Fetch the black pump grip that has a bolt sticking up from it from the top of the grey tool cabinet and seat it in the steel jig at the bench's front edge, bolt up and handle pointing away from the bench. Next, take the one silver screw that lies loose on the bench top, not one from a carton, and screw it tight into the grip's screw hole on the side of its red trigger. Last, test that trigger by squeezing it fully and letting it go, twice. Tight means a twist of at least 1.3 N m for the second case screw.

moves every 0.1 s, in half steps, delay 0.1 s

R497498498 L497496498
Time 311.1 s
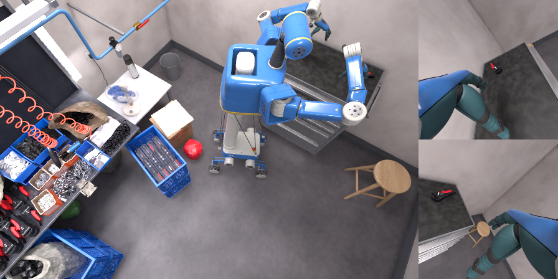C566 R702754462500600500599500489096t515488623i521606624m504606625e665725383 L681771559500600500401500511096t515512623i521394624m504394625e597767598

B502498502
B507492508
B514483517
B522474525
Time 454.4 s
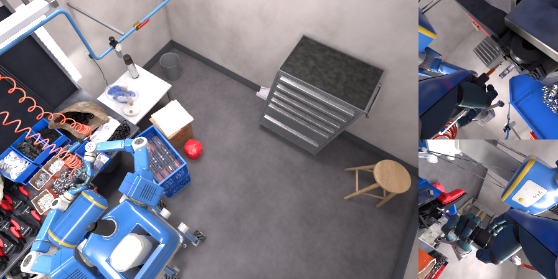C566 R293843336427521435566500425039t515520624i521574626m504573625e391822385 L292857350500502600400500500000t536436602i520464570m505466570e272827224

hold
Rt502513498i500493498
hold
hold
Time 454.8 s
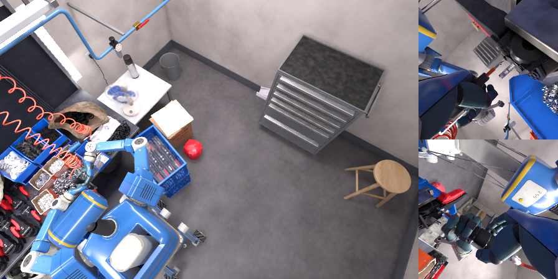C566 R293843336427521435566500425039t515520624i521574626m504573625e391822385 L292857350500502600400500500000t536436602i520464570m505466570e272827224

hold
hold
hold
hold
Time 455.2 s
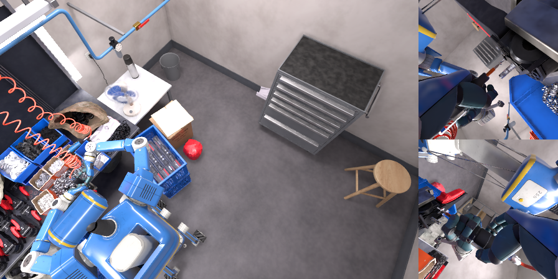C566 R293843336427521435566500425039t515520624i521574625m504573625e391822385 L292857350500502600400500500000t536436602i520464570m505466570e272827224

hold
hold
Rt503521495i500488498m500492497
Rt503528492i500483496m500490496
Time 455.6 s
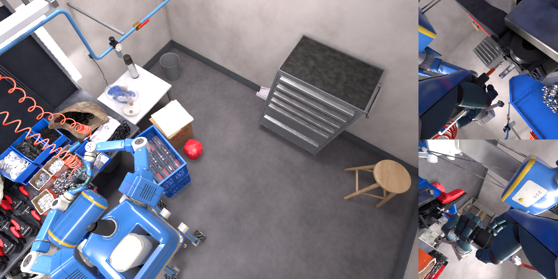C566 R293843336427521435566500425039t515520624i521574625m504573625e391822385 L292857350500502600400500500000t536436602i520464570m505466570e272827224

R501502498t503529492 L502500497
Rt503528492i500482496m500488497 L501500498
R502502501 Le499496506
R502504501 L502502501
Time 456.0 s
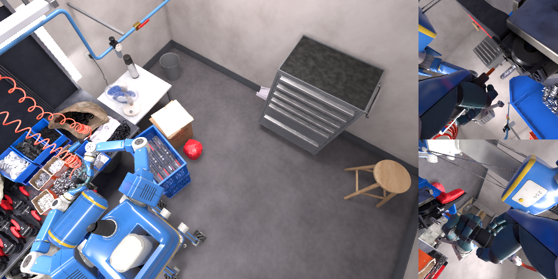C566 R293843336427521435566500425035t516523624i521573625m504572625e391822385 L292858349500503600400500500000t536436602i520464570m505466570e272827224

hold
hold
hold
hold
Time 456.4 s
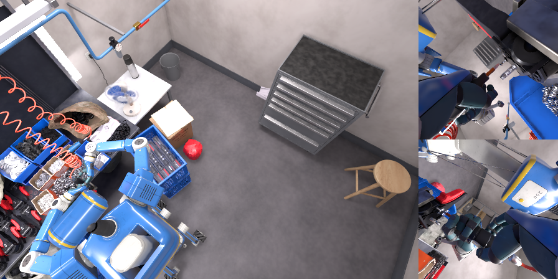C566 R293844336427521435566500425035t516522624i521573625m504572625e391822385 L292858349500503600400500500000t536436602i520464570m505466570e272826225

hold
hold
Rt502523494i499486497m501491497
Rt502520495i500488498m501492497
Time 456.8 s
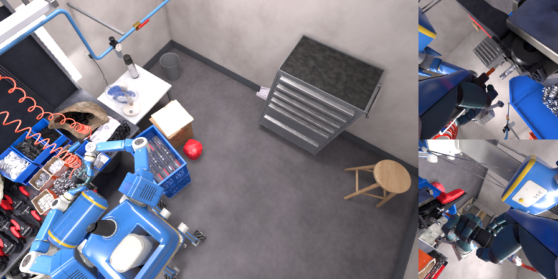C566 R293844336427521435566500425035t516522624i521573625m504572625e391822385 L292858349500503600400500500000t536436602i520464570m505466570e271826225

Rt501517496i500490498m501493498
Rt501515497
Rt501514497i500491498m500493498
Rt501514497m500494498
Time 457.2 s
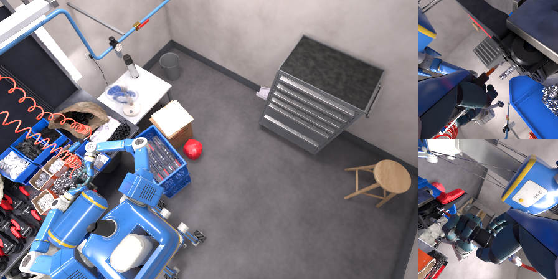C566 R293844336427521435566500425037t515521624i521573625m504572625e391822385 L292858349500503600400500500000t536436602i520464570m505466570e271826225

Rt501514497i500492499
hold
Rt502513497i500492499
hold
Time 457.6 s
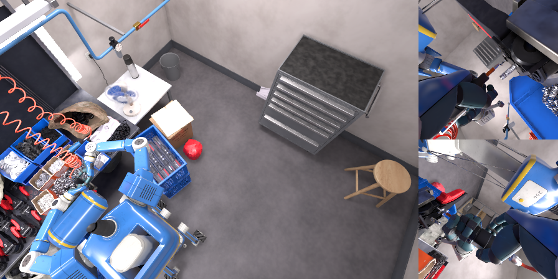C566 R293844336427521435566500425038t515520624i521574626m503573625e391822385 L292858349500503600400500500000t536436602i520464570m505466570e271826225

Rt502513498
Ri500492499
Ri500493499m501494499
hold
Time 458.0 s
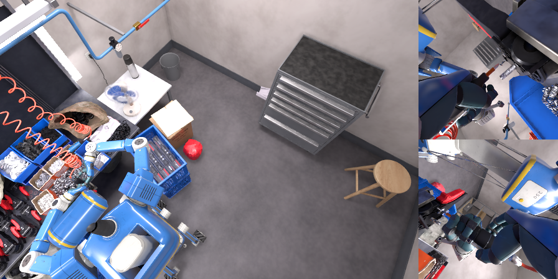C566 R293844336427521435566500425039t515520624i521574626m503572625e391822385 L292858349500503600400500500000t536436602i520464570m505466570e271826225

hold
hold
hold
hold
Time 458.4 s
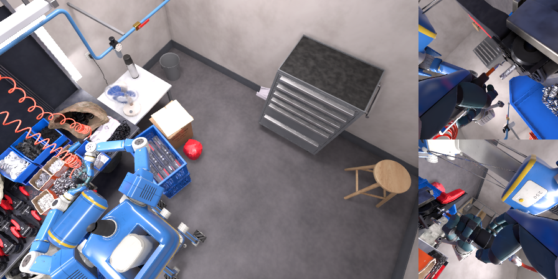C566 R293844336427521435566500425039t515520624i521574626m504573625e391822385 L292858349500503600400500500000t536436602i520464570m505466570e271826225

hold
hold
Lm501490489
hold
